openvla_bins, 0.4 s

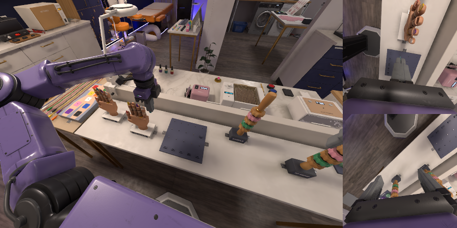R 373 86 219, 0 64 76, -65 -58 49, 94. L -90 -26 506, 1 65 76, 30 -73 62, 0. Base. Camera 618, 0 -65 -76

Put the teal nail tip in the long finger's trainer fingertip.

128 128 128 128 128 128 255 79 102 139 128 128 128 0 128 128 128
